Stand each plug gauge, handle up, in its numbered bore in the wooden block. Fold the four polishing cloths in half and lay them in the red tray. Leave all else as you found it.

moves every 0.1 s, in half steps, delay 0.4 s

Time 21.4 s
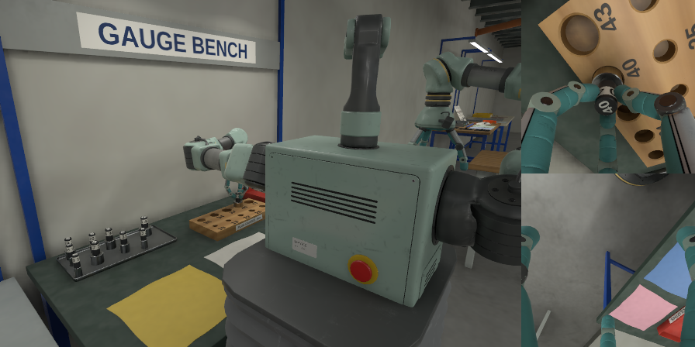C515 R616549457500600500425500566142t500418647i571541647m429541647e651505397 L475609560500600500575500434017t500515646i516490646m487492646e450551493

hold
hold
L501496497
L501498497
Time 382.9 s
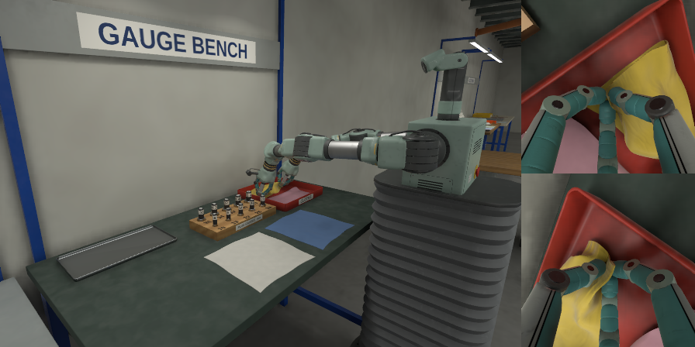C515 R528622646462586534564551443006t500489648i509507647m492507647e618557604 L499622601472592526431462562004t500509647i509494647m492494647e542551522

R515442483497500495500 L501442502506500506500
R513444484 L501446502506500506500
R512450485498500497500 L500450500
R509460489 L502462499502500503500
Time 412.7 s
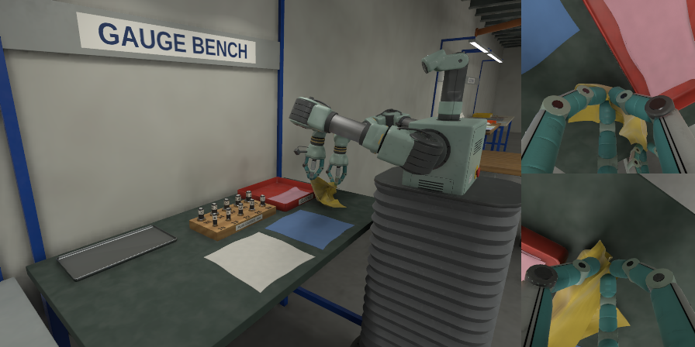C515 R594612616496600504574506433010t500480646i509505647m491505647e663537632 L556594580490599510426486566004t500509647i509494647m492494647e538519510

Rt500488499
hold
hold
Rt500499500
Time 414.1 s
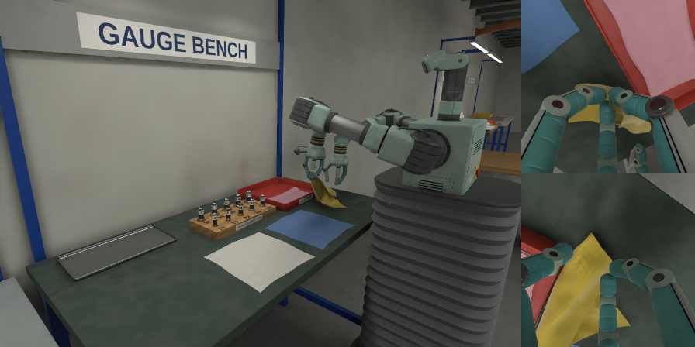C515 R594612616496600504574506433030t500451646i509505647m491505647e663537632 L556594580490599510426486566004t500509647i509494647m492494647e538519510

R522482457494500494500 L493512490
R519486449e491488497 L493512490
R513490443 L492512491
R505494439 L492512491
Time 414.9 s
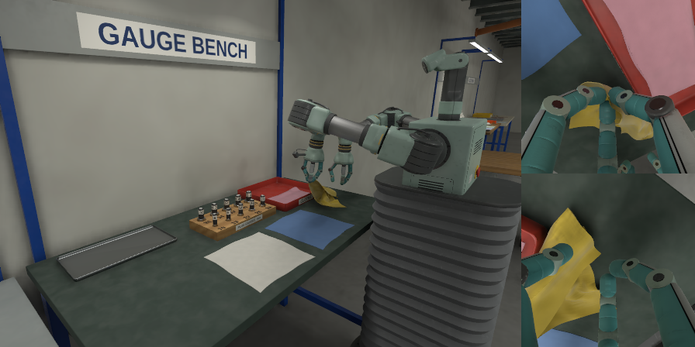C515 R599609608499600501574501433030t500451646i509505647m491505647e664534632 L555597579490599510426486566004t500509647i509494647m492494647e537521509

R486508439 L495512492
R488508438 L495512492
R489508440 L495514492
R489510440 L495514492
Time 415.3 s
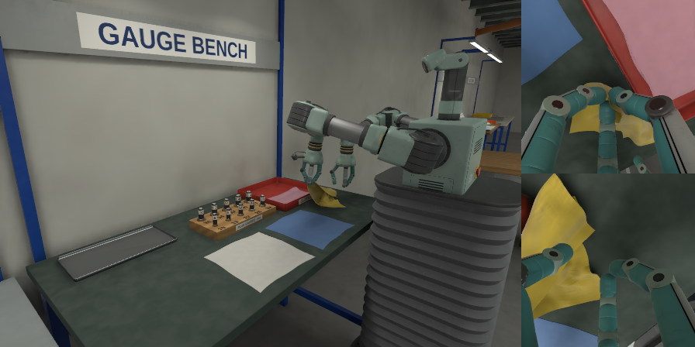C515 R599609597500600500574500433030t500451646i509505647m491505647e659534631 L553600578490599510426486566004t500509647i509494647m492494647e536523508

R489508440 L495514492
R489508443 L495512492
R489506447 L495510492
R491506458 L496508493
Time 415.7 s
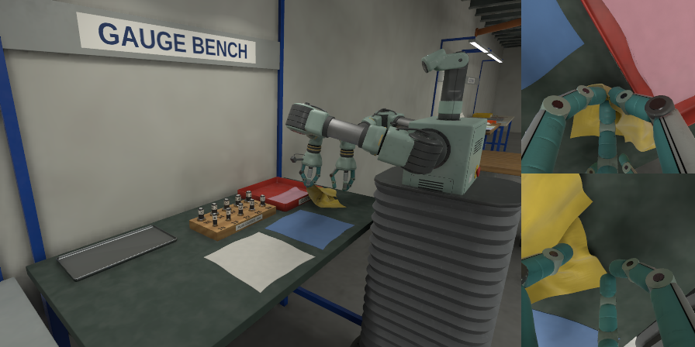C515 R597611588500600500574500433030t500451646i509505647m491505647e652536628 L552602577490599510426486566004t500509647i509494647m492494647e535524507

R495504470 L497506495
R498502482
hold
R502498496
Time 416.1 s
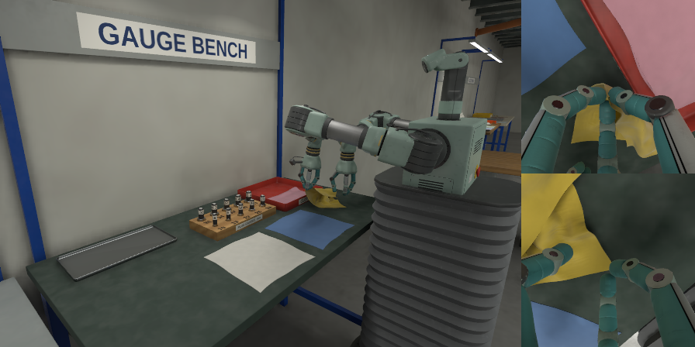C515 R595612579500600500574500433030t500451646i509505647m491505647e645538625 L551605576490599510426486566004t500509647i509494647m492494647e534526507

hold
hold
hold
hold
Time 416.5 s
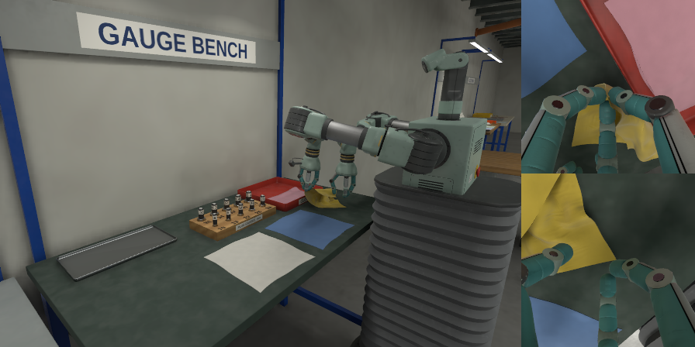C515 R594613575500600500574500433030t500451646i509505647m491505647e642539624 L550606576490599510426486566004t500509647i509494647m492494647e534526506

R503496501
hold
hold
R502498499
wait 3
R499504496
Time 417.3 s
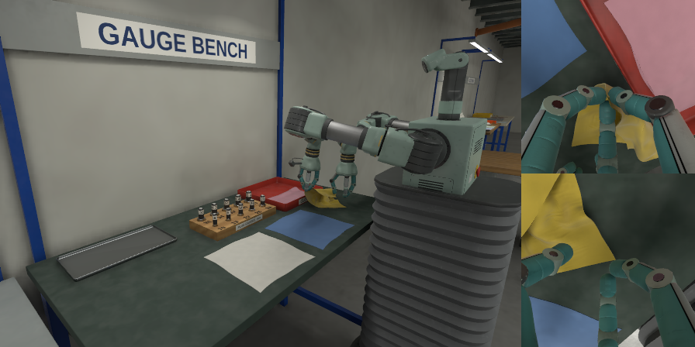C515 R594613575500600500574500433030t500451646i509505647m491505647e642539624 L551606576490599510426486566004t500509647i509494647m492494647e534526506

R498512494
R496524493
R495534492
R492538491
R493536490
R496530493
R499524496
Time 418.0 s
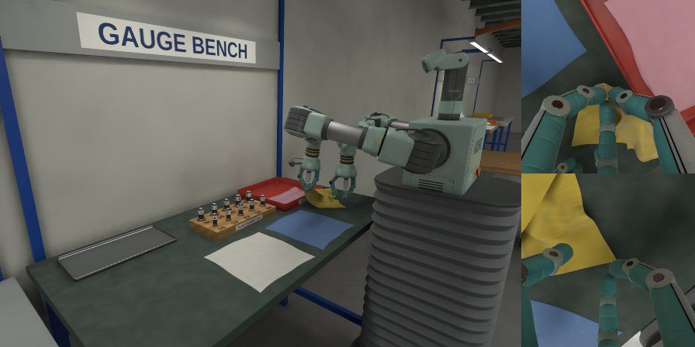C515 R593616575500600500574500433030t500451646i509505647m491505647e641540624 L551606576490599510426486566004t500509647i509494647m492494647e534526506

R499520498
R501518497
R501516497
R502514499
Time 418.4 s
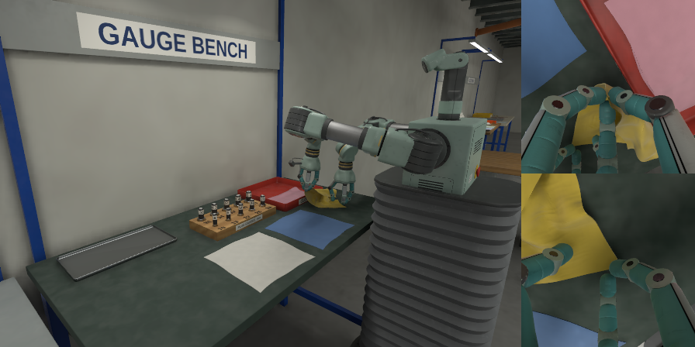C515 R592621574500600500574500433030t500451646i509505647m491505647e639545623 L550606576490599510426486566004t500509647i509494647m492494647e534526506

R502508499
hold
Ri499500500
hold
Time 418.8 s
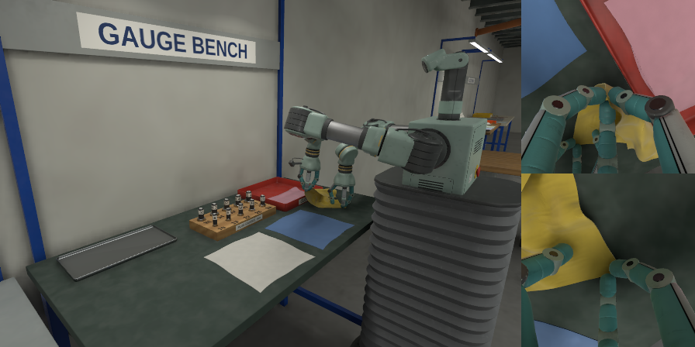C515 R592625574500600500574500433030t500451646i509505647m491505647e639547622 L551606576490599510426486566004t500509647i509494647m492494647e534526506

hold
Rt500515500
hold
hold
hold
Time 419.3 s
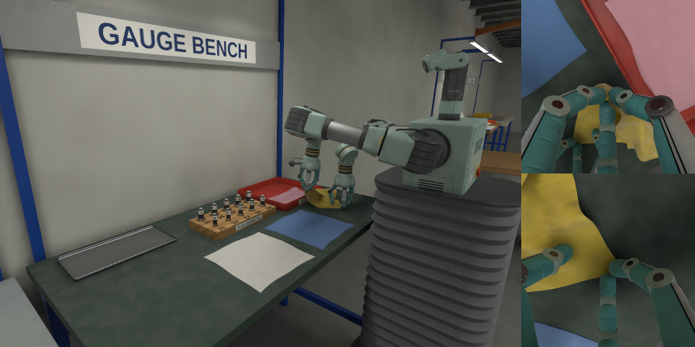C515 R592625574500600500575500433030t500451646i509505647m492504646e639548622 L551606575490599510426486566004t500509647i509494647m492494647e534526506

hold
hold
hold
hold
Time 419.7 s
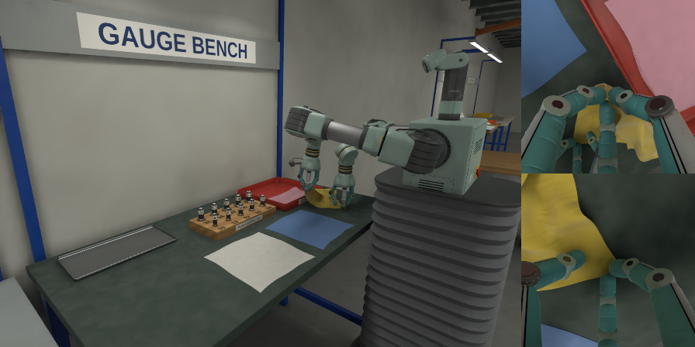C515 R592625574500600500574500433020t500466647i509505647m492504646e639548622 L551606576490599510426486566004t500509647i509494647m492494647e534526506

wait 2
Rt500511501
hold
Rt500512500
Rt500512499
hold
Rt500509498
hold
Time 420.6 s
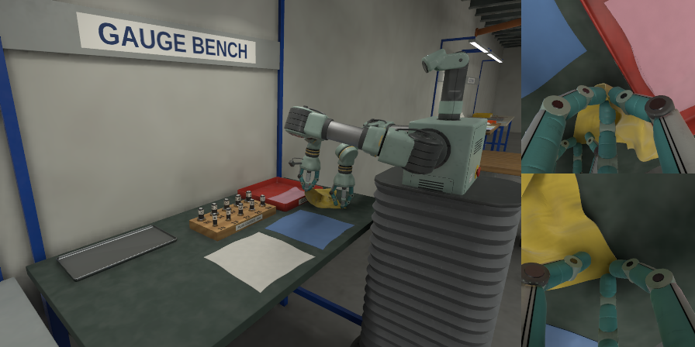C515 R591625574499600501574501433016t500472648i509505647m492505647e639548622 L551606576490599510426486566004t500509647i509494647m492494647e534526506

hold
hold
hold
Rt500511499
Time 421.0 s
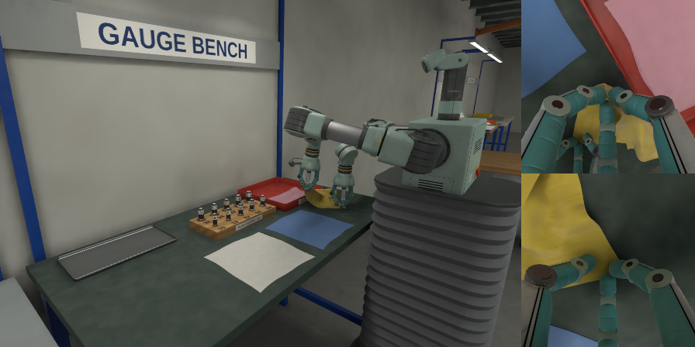C515 R591625574498600501574502433012t500477648i509505647m492505647e639547622 L550606576490599510426486566004t500509647i509494647m492494647e534526506

Rt500513498
Rt500514497
Rt500513496
Rt500510497
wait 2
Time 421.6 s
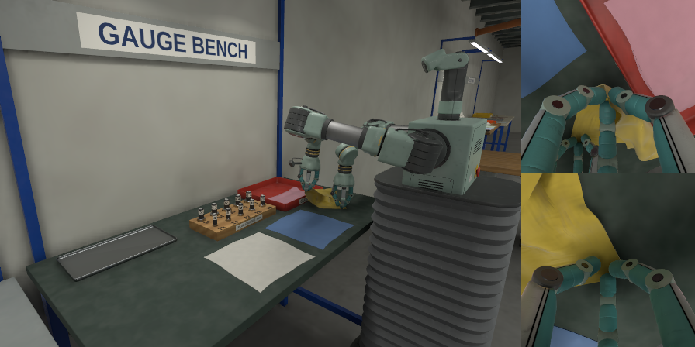C515 R591625574499600501574502433007t500484648i508505647m491505647e639547622 L550606576490599510426486566004t500509647i509494647m492494647e534526506

hold
hold
hold
hold
hold
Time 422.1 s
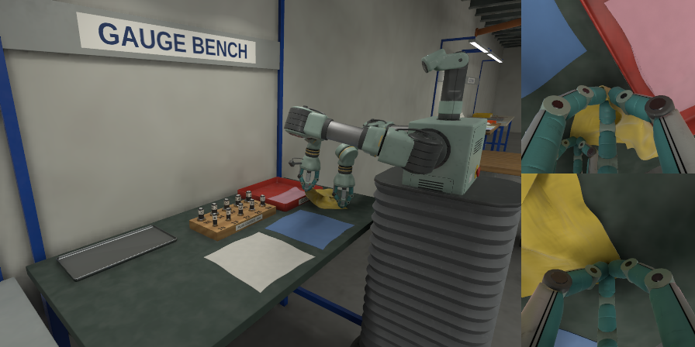C515 R592625574499600500574501433001t500493646i508504646m491503646e639548622 L550606576490599510426486566004t500509647i509494647m492494647e534526506

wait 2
R503496498499500498500
R503488498
R502480499498500497500
R500472500498500497500
R500470500
R500474500
R500482500499500498500
hold
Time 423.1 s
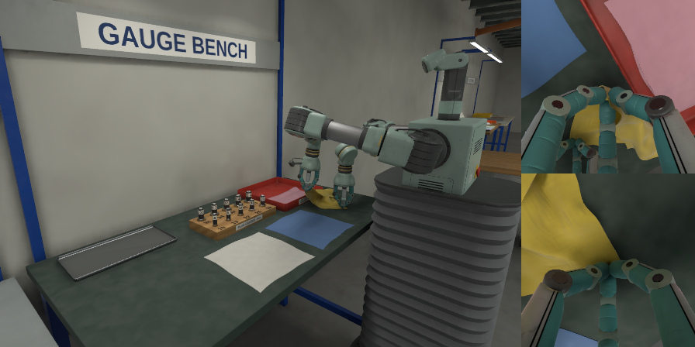C515 R592625574500600500575500433001t500494646i508505647m491505647e639547622 L551606576490599510426486566004t500509647i509494647m492494647e534526506

hold
hold
Rt500490500
Rt500492499
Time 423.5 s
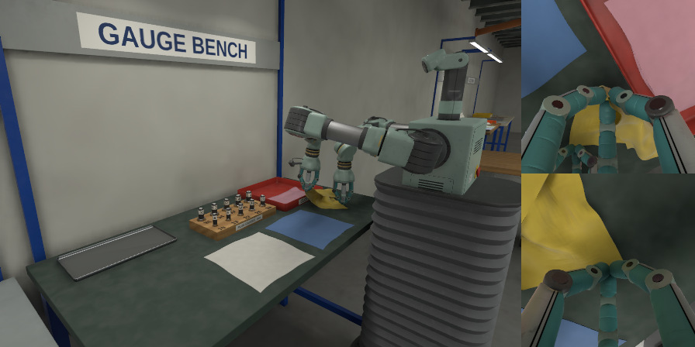C515 R592621574501600499574498433001t500494646i508505647m491505647e639545623 L551606576490599510426486566004t500509647i509494647m492494647e534526506

Rt500490500
Rt500486502
Rt500485502
Rt500485502
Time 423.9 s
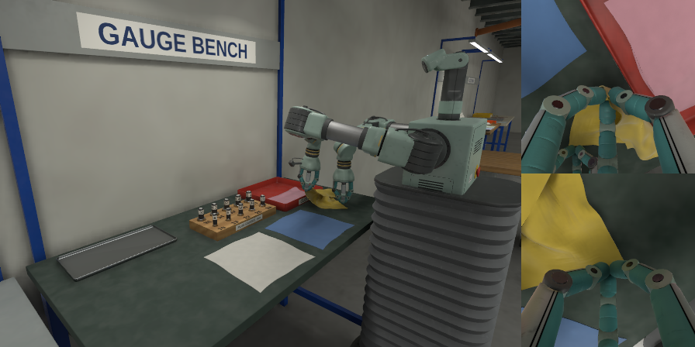C515 R591620574502600499574498433002t500492646i508505647m491505647e639544623 L551606576490599510426486566004t500509647i509494647m492494647e534526506

Rt500484501
Rt500484500
Rt500485499
Rt500487499
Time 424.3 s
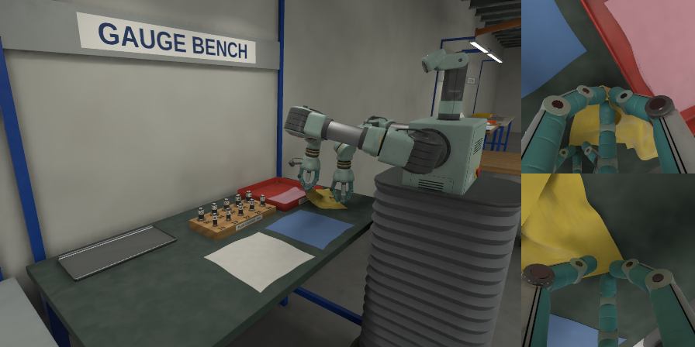C515 R591620574502600499574498433013t500475647i509505647m491505647e639544623 L551606576490599510426486566004t500509647i509494647m492494647e534526506

hold
hold
hold
hold
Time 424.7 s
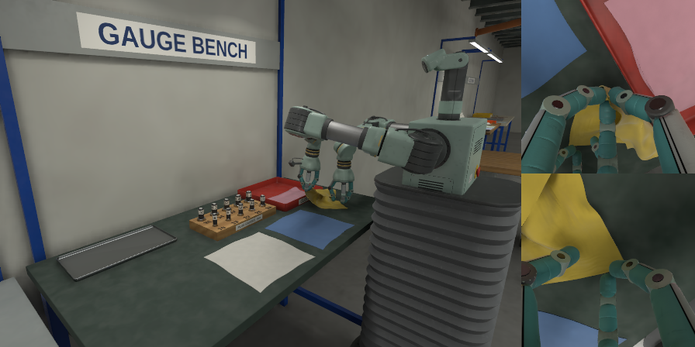C515 R591620574502600499574498433026t500456647i509505647m491505647e639544623 L551606576490599510426486566004t500509647i509494647m492494647e534526506

R502496499500504500500
R501496497500506500500
R501498497500514500500
R501498497500520500500
R501498497500528500500
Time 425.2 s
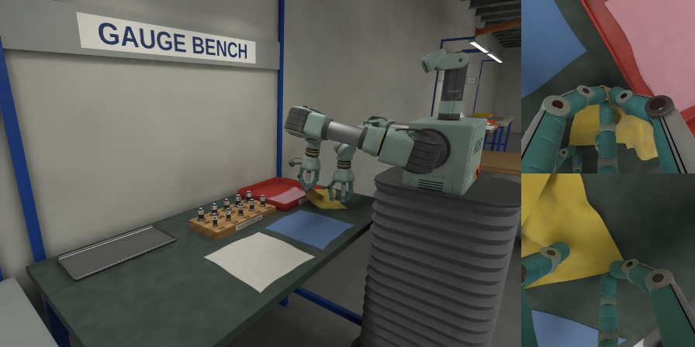C515 R591620574502600499574498433032t500448647i509505647m491505647e639544623 L551606576490599510426486566004t500509647i509494647m492494647e534526506

R499498498500534500500
R499498498500538500500
R499498498500540500500
R498498497501540502500
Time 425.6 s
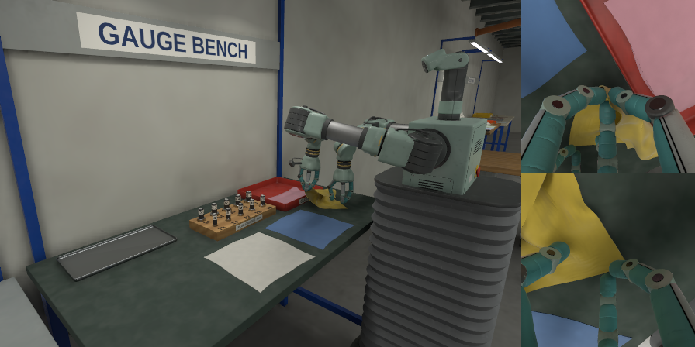C515 R591620574502600498569497428032t500448647i509505647m491505647e639545623 L551606576490599510426486566004t500509647i509494647m492494647e534526506

R498498497501540502500
R498498497500540500500
R499498496500540500500
R498498497500542500500
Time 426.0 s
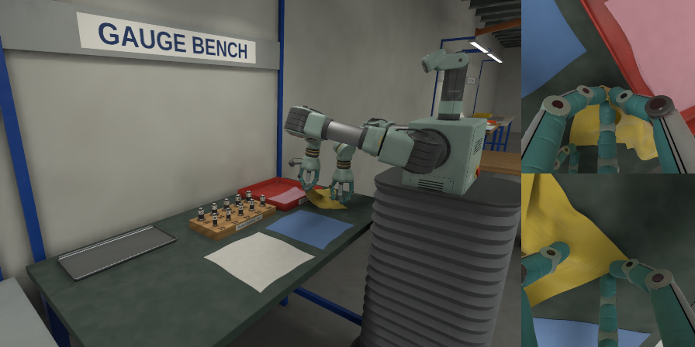C515 R591620574502600498553497415032t500448647i509505647m491505647e639547623 L551606576490599510426486566004t500509647i509494647m492494647e534526506

R499498498500542500500
R499498498500542500500
R499498498500540500500
R498498497500540500500
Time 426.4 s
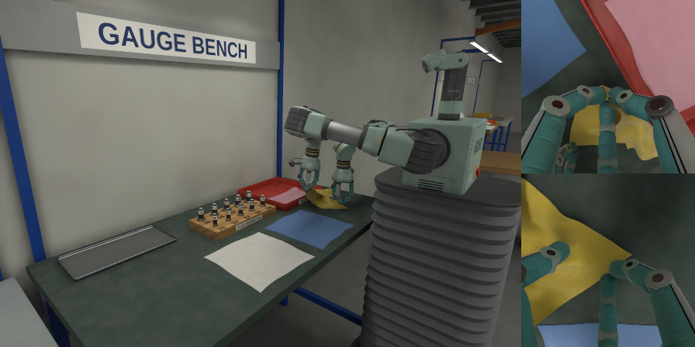C515 R590620574501600498532498405032t500448647i509505647m491505647e639549623 L551606576490599510426486566004t500509647i509494647m492494647e534526506

R498498497500540500500
R498498497501540502500
R498498497501540502500
R501498497502540499500
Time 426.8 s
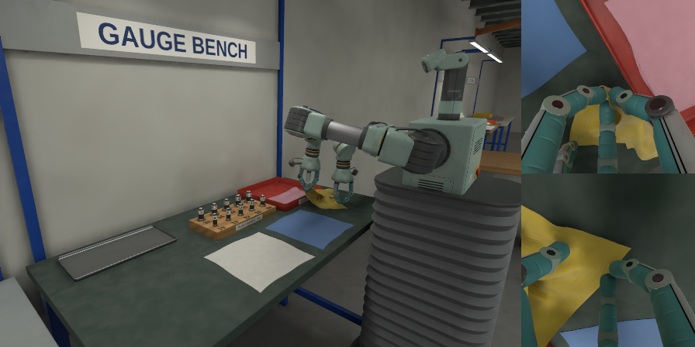C515 R590620574500600498510498400032t500448647i509505647m491505647e640551623 L551606576490599510426486566004t500509647i509494647m492494647e534526506

R499498498500540500500
R498498497500540500500
R498498497500540500500
R498498497500540500500
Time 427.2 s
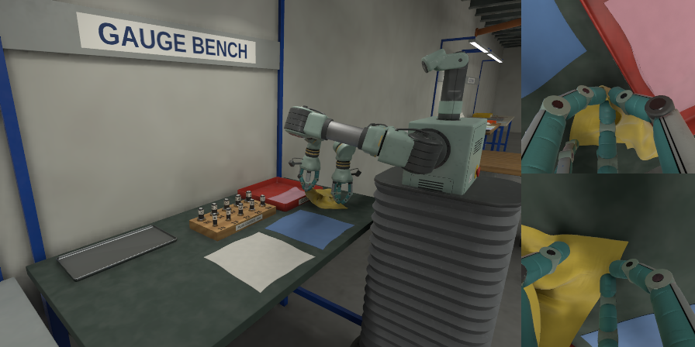C515 R589620573500600498490498401032t500448647i509505647m491505647e640553623 L551606576490599510426486566004t500509647i509494647m492494647e534526506

R498498497500540500500e499510498
R499498498500542500500
R499498498501540502500
R501498497501538502500
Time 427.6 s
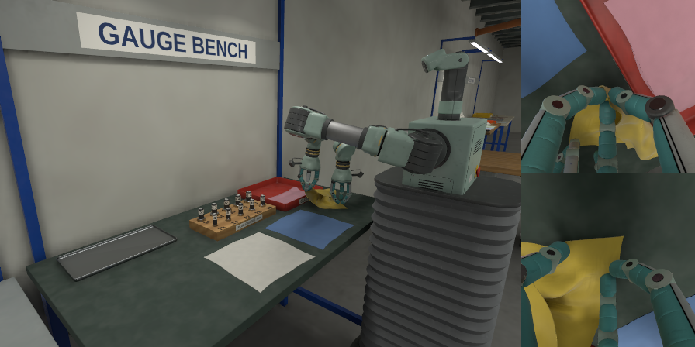C515 R589620573499600498468498405032t500448647i509505647m491505647e640556622 L551606576490599510426486566004t500509647i509494647m492494647e534526506

R501500497500532500500
R501500497500526500500
R499502498500518500500
R499506498
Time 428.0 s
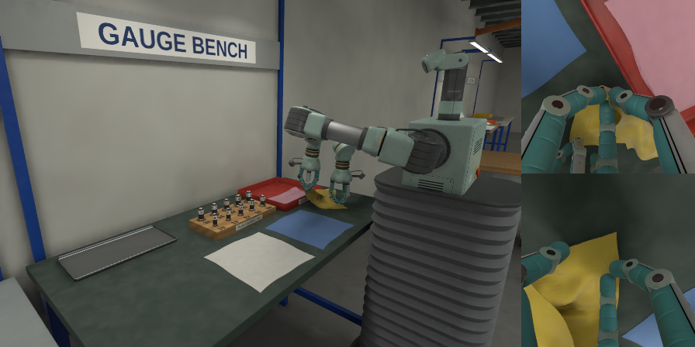C515 R588620573499600498445498416032t500448647i509505647m491505647e640557622 L551606576490599510426486566004t500509647i509494647m492494647e534526506

R501512497
R501516497
R501518497
R502518499
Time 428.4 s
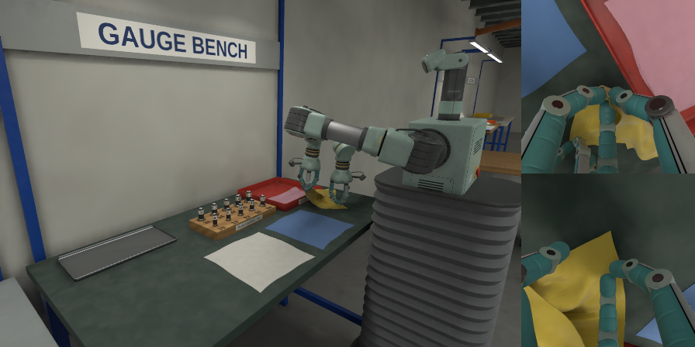C515 R588621573499600499434498425032t500448647i509505647m491505647e640559622 L551606576490599510426486566004t500509647i509494647m492494647e534526506

R502516499
R502510499
R502504499
hold
